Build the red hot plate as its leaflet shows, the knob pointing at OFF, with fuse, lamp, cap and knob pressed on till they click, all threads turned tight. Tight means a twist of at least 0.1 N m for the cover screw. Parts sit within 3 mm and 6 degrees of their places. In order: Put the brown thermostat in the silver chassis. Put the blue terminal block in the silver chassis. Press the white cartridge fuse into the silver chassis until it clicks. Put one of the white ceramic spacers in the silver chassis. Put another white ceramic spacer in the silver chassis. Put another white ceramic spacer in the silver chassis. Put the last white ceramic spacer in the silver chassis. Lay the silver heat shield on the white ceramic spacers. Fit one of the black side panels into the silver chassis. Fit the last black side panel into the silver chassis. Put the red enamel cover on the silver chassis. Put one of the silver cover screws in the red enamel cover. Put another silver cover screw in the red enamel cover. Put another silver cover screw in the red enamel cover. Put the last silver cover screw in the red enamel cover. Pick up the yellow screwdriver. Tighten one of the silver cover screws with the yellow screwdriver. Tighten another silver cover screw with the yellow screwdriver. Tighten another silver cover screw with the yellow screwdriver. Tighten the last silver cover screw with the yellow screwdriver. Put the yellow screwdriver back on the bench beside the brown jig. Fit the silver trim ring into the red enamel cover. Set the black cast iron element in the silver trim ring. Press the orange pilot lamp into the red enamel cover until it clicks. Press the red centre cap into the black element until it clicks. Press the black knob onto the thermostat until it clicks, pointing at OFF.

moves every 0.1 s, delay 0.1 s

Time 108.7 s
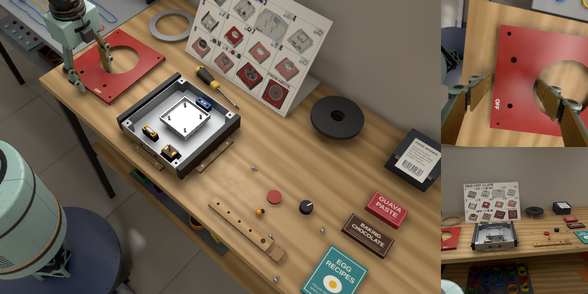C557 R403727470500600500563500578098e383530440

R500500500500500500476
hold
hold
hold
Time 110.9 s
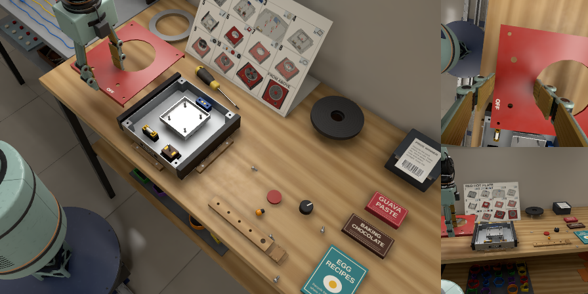C557 R423703448497600503565500576081e377518408

R537495458
R538495458497502497500
R538495458
R539496457
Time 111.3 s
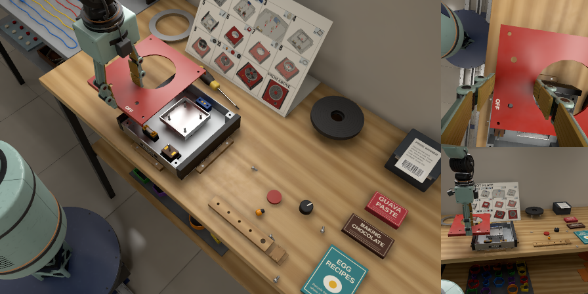C557 R437701432498600503566500575081e382517399

R540496455497501498500
R538501458497502497500
R531515466
R521524477
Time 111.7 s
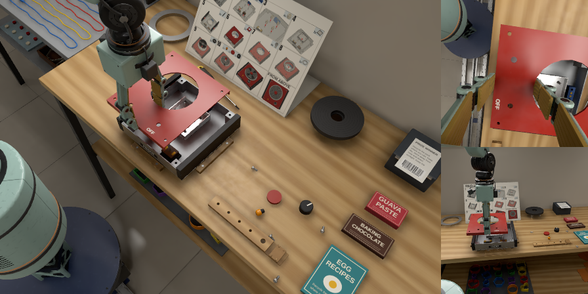C557 R455700411498600502567500574081e390519391

R510526489
R501519497
R500510500499500498500
hold
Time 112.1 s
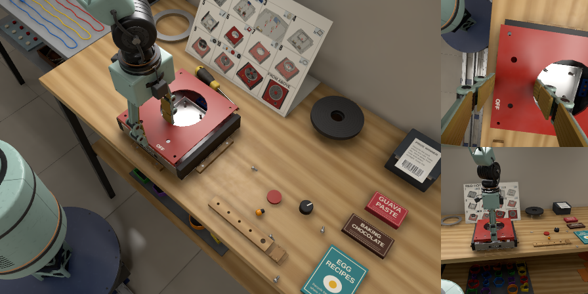C557 R459710407499600499568501574081e401523392

hold
R500503500501500500500
R500507499
R500509499501500500500
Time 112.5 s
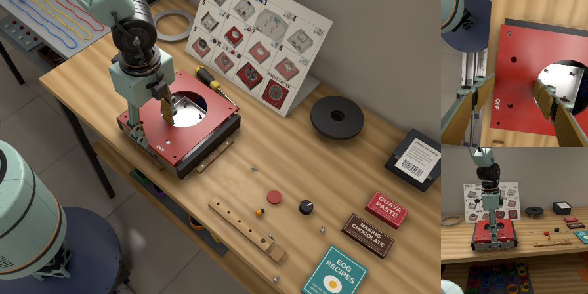C557 R459711407499600499568501574081e403524393

R500509500
R500510500
R500509500
R500504500
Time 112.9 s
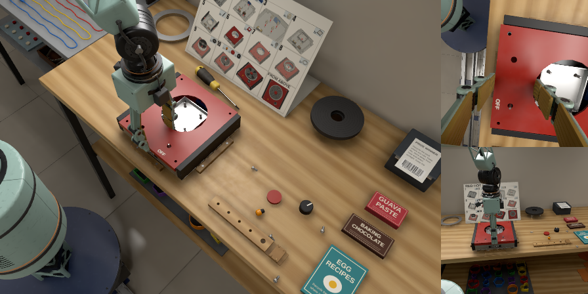C557 R459715407499600500568501574081e407526394

hold
hold
hold
R500501500500500500510
hold
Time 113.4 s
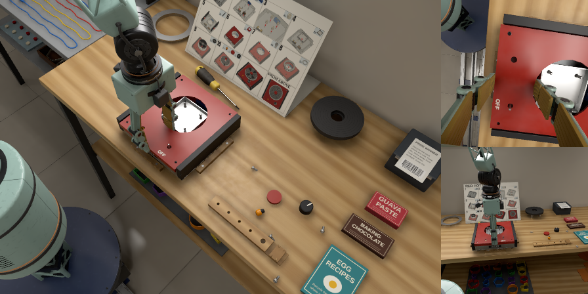C557 R459717407499600500568501574081e408526394

hold
hold
R500499500
R500493500
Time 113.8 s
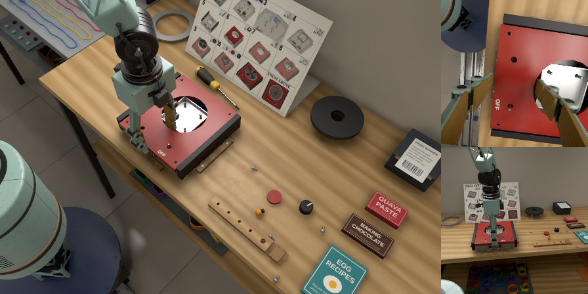C557 R459717407499600500567501574092e409526394

R500487500
R500486500
R500490500
R500495500
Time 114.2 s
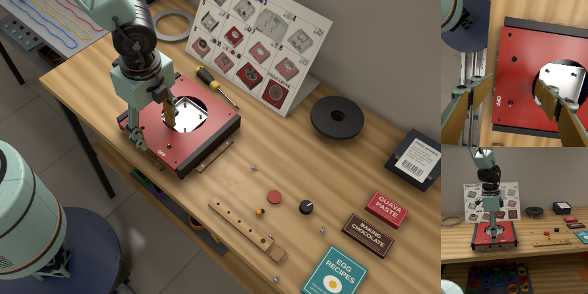C557 R459712407500600500567500574092e404524393

hold
hold
R500500500
R500498500500500500460
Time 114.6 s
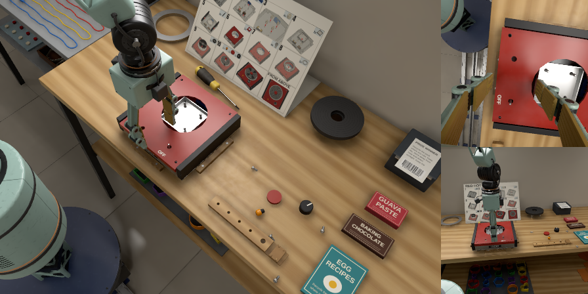C557 R459711407499600500568501574092e403524392

R502489500500500500460
R508480498500499500460
R526482494500498500460
R544490490499497500460
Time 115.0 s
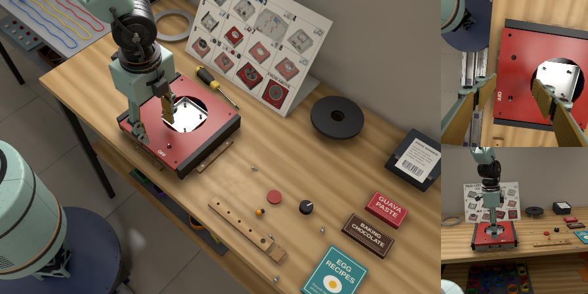C557 R460706406500600500567500574072e399522391

R556497487499497499463
R558500486499497498500
R560501486499496498500
R560501487498496497500
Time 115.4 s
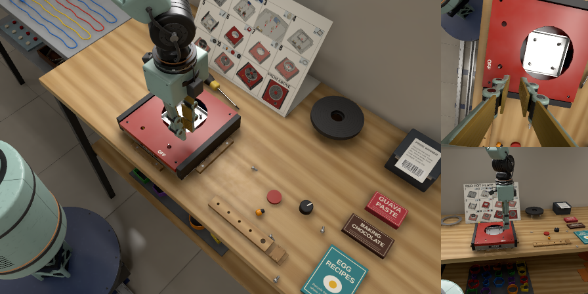C557 R482703401500600500564500577020e410526389

R559501486498497496500
R558503486498496496500
R553511487
R544521490499498496500
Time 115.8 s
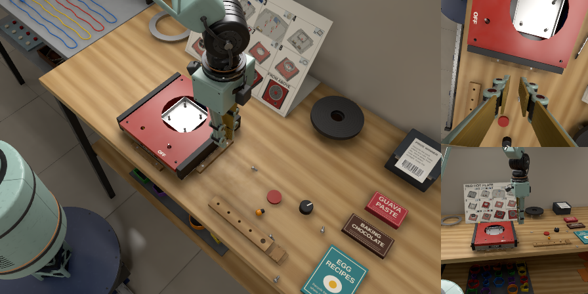C557 R504703396501600498560501580020e425534387

R529531494499498496500
R514536497
R506532499
R502523499
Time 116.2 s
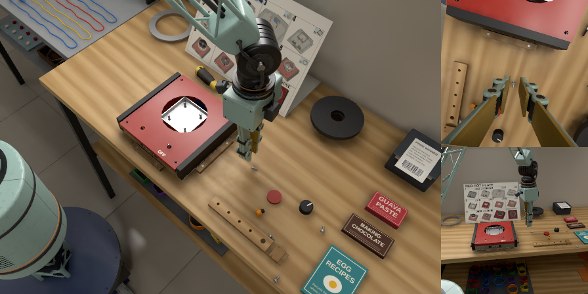C557 R520713392502600498557501582020e439544386

R500511500
R499504500
hold
hold
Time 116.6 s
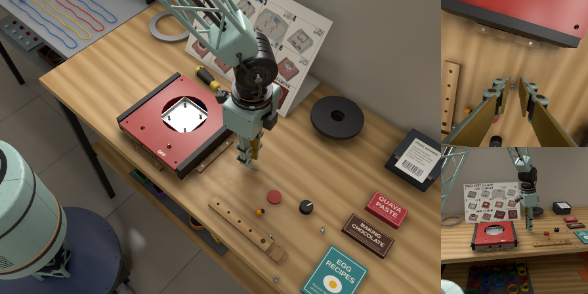C557 R521722391504600497557500582020e442547386

R500509499500498500500
R500517498
R500518498500499500500
R500511500
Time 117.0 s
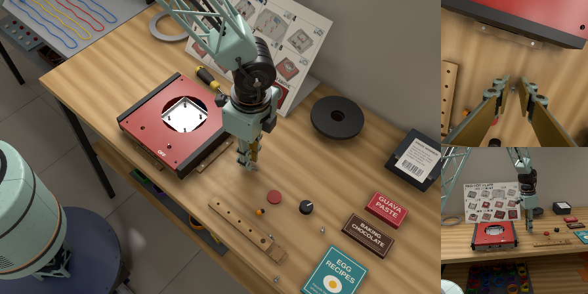C557 R521726391504600497556500583020e445548386

R500505500
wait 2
R500502500500500500490
R500502500500500500490
R500502500500500500490
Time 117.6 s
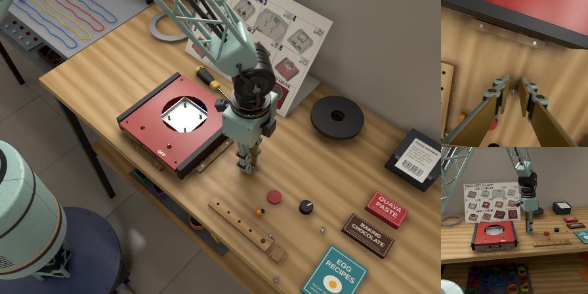C557 R521728391504600497555500583020e446550386

hold
R500501500500500500488
hold
hold
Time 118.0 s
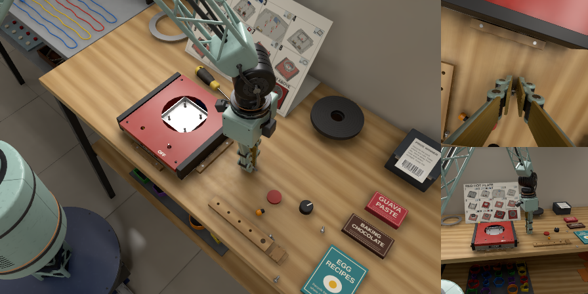C557 R521728391504600497555500583010e446550386

hold
hold
hold
R500488500
R499474501
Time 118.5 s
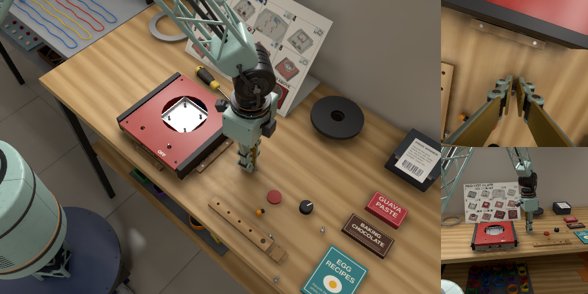C557 R521728391504600497555500583009e446550386

R494458507502500503500
R489454516505499508500
R479461530510498517500
R471474543514498524500
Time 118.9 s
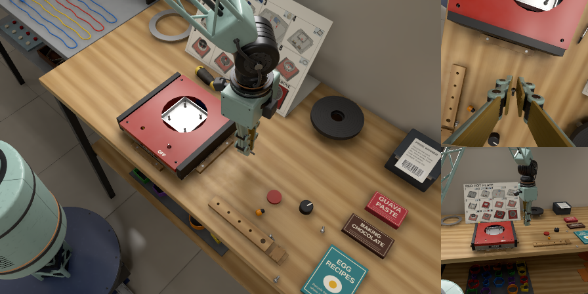C557 R517710396498600502555499584009e437542386

R466486551517498528500
R464491554519498530500
R463494554520498531500
R463494553519498531500
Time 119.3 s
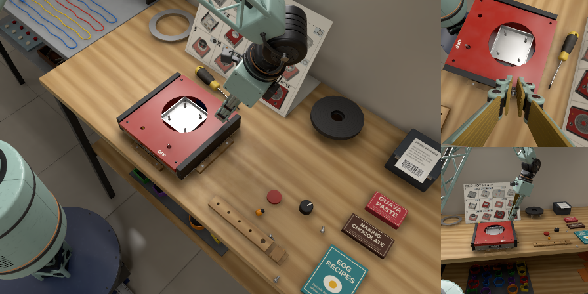C557 R503704418462590522552501586009e444548388

R463494552519498531500
R463493552519498532500
R464493553518499532500
R465496551517499530500
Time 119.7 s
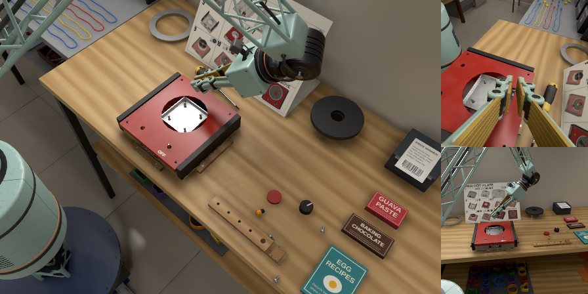C557 R489701438433565536548501588009e461565395

R471509540514500525500
R481522528511501519500
R491526514507501512500
R496523505
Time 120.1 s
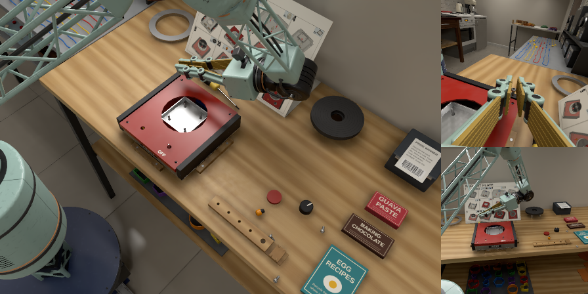C557 R477705456415529543545500589009e475586404

R498514500
hold
hold
hold
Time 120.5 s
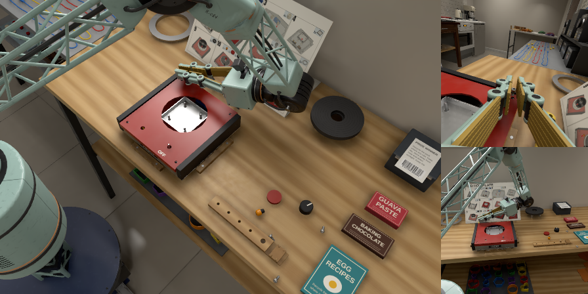C557 R476710457414526545546500589009e480594405

R501503501
R501506501500500501500
R501507500
R500507500
